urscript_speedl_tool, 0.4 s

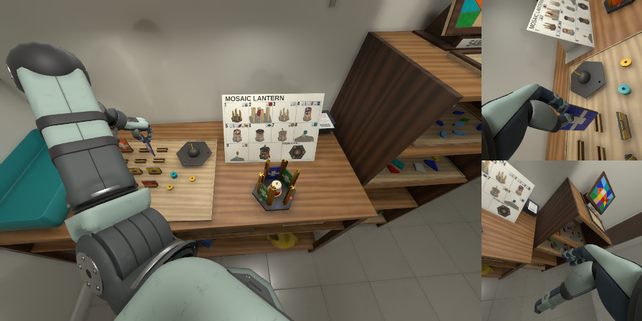R 403 262 82, 1 100 0, 55 -1 84, 81, tips 13 -10 103, 18 89 104, 3 90 105, -11 90 102. L -369 509 490, -10 99 3, -71 -5 -70, 1, tips 13 -31 104, 20 -45 105, 6 -44 105, -8 -34 48. Base. Head 33 53. Camera 684, 0 80 60, 100 0 0

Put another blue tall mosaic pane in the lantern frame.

speedl(in_tool([0.000, 0.000, 0.000, 0.00, 0.00, 0.00]), a=5) # right
rq_move(0) # right
set_thumb([0.000, 0.000, 0.000]) # right
set_index([0.000, 0.000, 0.000]) # right
set_middle([0.000, 0.000, 0.000]) # right
set_ring([0.000, 0.000, 0.000]) # right
speedl(in_tool([0.169, -0.164, -0.116, 0.04, -0.07, 1.15]), a=5) # left
rq_move(255) # left
set_thumb([0.000, 0.000, 0.000]) # left
set_index([0.000, 0.000, 0.000]) # left
set_middle([0.000, 0.000, 0.000]) # left
set_ring([0.000, -0.002, -0.002]) # left
set_base([0.000, 0.000, 0.000])
set_head([0.00, 0.00])
